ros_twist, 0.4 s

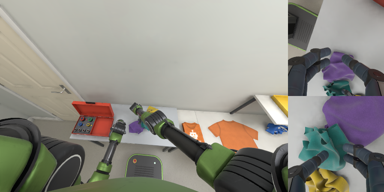R 474 40 61, -4 -5 -100, 29 95 -6, 27, tips 0 -23 145, 12 21 146, -12 22 147. L 358 218 122, 0 -1 -100, 93 36 -1, 20, tips 0 19 145, 12 -18 146, -12 -18 147. Base. Camera 106 8 1011, 59 5 -81, 8 -100 0

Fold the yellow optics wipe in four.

right_twist: {linear: {x: -0.012, y: -0.009, z: 0.042}, angular: {x: 0.09, y: -0.13, z: 0.04}}
right_gripper: {position: 0.046}
right_thumb: {thumb_x: 0.000, thumb_y: -0.023, thumb_z: 0.000}
right_index: {index_x: 0.000, index_y: 0.023, index_z: -0.001}
right_middle: {middle_x: 0.000, middle_y: 0.020, middle_z: 0.000}
left_twist: {linear: {x: 0.000, y: 0.000, z: 0.021}, angular: {x: 0.00, y: 0.00, z: 0.00}}
left_gripper: {position: 0.040}
left_thumb: {thumb_x: 0.000, thumb_y: 0.021, thumb_z: 0.000}
left_index: {index_x: 0.000, index_y: -0.023, index_z: 0.000}
left_middle: {middle_x: 0.000, middle_y: -0.023, middle_z: 0.000}
cmd_vel: {linear: {x: 0.000, y: 0.000}, angular: {z: 0.000}}
